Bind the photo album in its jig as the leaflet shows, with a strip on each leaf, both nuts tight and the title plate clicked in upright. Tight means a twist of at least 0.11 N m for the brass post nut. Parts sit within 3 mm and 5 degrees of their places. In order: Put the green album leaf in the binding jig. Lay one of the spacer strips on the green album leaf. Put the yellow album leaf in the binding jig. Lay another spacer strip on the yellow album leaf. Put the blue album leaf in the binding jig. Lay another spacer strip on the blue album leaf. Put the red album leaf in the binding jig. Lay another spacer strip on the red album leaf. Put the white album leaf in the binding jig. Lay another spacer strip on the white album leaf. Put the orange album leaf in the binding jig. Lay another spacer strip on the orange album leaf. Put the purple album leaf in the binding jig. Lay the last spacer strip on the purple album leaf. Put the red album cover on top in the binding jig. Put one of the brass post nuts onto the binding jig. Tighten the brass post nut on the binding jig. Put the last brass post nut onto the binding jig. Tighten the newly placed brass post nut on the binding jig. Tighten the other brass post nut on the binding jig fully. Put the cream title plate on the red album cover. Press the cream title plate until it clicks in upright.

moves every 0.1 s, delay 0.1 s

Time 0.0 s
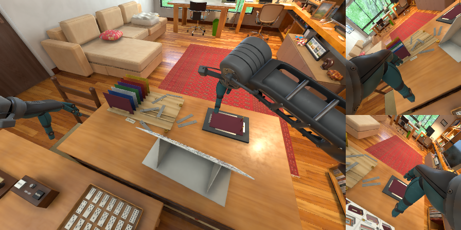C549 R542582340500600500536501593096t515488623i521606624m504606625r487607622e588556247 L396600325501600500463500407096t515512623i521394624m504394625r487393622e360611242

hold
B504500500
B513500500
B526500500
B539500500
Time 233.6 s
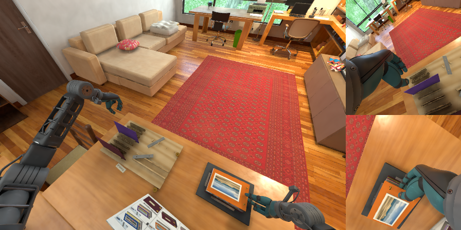C548 R595689281432551552543586472012t515534625i523561626m506560625r490540565e624605181 L422635377500600494450495413020t515471624i524436625m506436625r490460566e385612278

R511500494
R512496493499500498500
R512489493497500496500
R510479495495500492500
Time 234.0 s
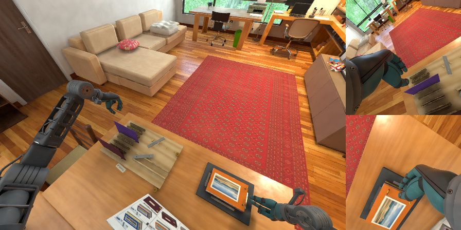C548 R599688279433553551545585471012t515534625i523561626m507560625r490540566e625603179 L422635377500600494450495413020t515471624i524436625m506436625r490460566e385612278

R507472497494500489500
R503471499492500487500
R500473500492500487500
R499479501494500489500
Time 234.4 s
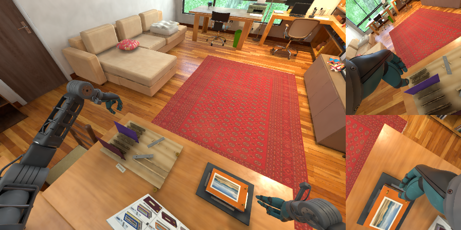C548 R602677277442568546558573464012t515534625i523561626m507560625r490540566e627598179 L422635377500600494450495413020t515471624i524436625m506436625r490460566e385612278

R499486501496500493500
R499494501498500497500
hold
hold
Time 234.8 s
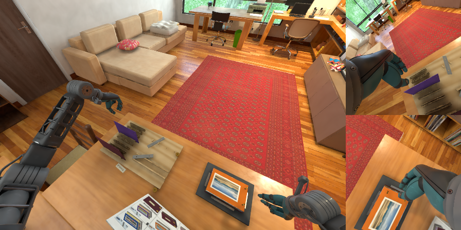C548 R602672277449575542564566460012t515534625i523561626m507560625r490540566e627597181 L422635377500600494450495413020t515471624i524436625m506436625r490460566e385612278

hold
hold
hold
R499500500
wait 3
B499500504
B497501514
B494501529
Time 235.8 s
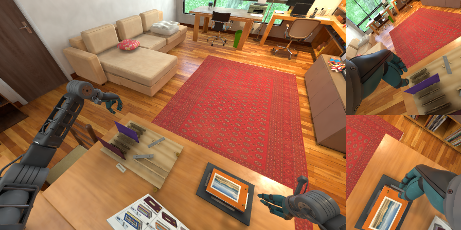C548 R602672278449575542564566461012t515534625i523561626m507560625r490540566e627597181 L421635376500600494451495413020t515471624i524436625m506436625r490460566e385612277

R498501500 B490501545
B487502557
B486504566
B485504572
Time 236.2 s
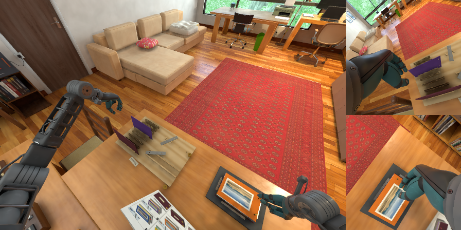C548 R600673280448575541565566462012t515534625i523561626m507560625r490540566e627598181 L418636375500600494452495412020t515471624i524436625m506436625r490460566e385612278

B484505574
B485506572
B486506567
B489506558
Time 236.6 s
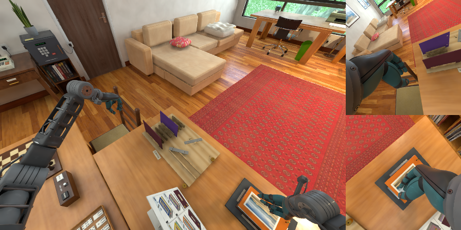C549 R599671278448575541564566462012t515534625i523561626m507560625r490540566e626596180 L417634374500600494452495412020t515471624i524436625m506436625r490460566e384611278

B492505546
B494503531
B497502516
hold
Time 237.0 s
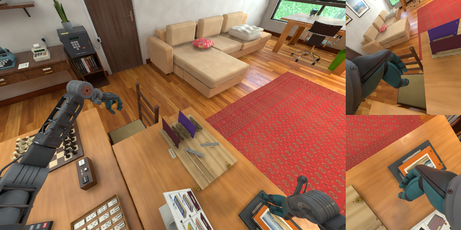C549 R596671274449575542564566460012t515534625i523561626m507560625r490540566e621595177 L416633373500600494450495413020t515471624i524436625m506436625r490460566e379610274

hold
hold
hold
hold
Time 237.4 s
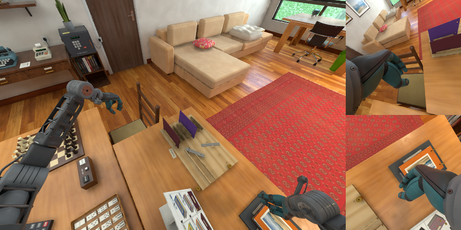C549 R597670273449575543564566460012t515534625i523561626m507560625r490540566e621595177 L417633373500600494450495414020t515471624i524436625m506436625r490460566e379610274

R500500500
hold
hold
hold
R500498504500498499500t500495500i500505500m500505501
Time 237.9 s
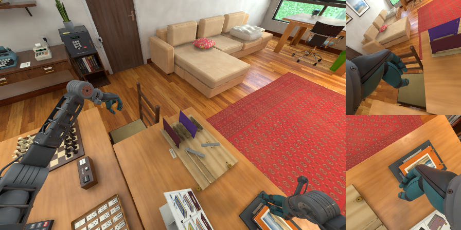C549 R597670273449575543564566460012t515534625i523561626m507560625r490540566e621595177 L417633373500600494450495414020t515471624i524436625m506436625r490460566e379610274

R501496509500496498500
R501492518501492496500m500504500
R501488525501489494500
R500485532501486493500
